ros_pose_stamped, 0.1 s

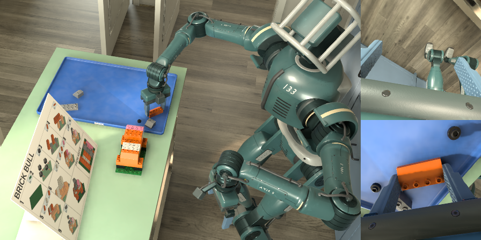R 472 -272 26, -1 -1 -100, -96 -29 1, 62. L 441 329 220, 0 0 -100, 0 -100 0, 110. Base. Camera 825 927 1335, -25 -63 -74, -96 29 8
right_pose: {position: {x: 0.4716, y: -0.2719, z: 0.0259}, orientation: {x: 0.803, y: -0.595, z: 0.001, w: 0.006}}
right_gripper: {position: 0.0625}
left_pose: {position: {x: 0.4409, y: 0.3290, z: 0.2202}, orientation: {x: 1.000, y: 0.001, z: 0.000, w: 0.000}}
left_gripper: {position: 0.1100}
base: {forward: 0.0000, left: 0.0000, turn_left: 0.000}

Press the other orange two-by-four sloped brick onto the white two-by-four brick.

right_pose: {position: {x: 0.4724, y: -0.2705, z: 0.0577}, orientation: {x: 0.815, y: -0.580, z: 0.001, w: 0.005}}
right_gripper: {position: 0.0525}
base: {forward: 0.0001, left: 0.0000, turn_left: 0.000}
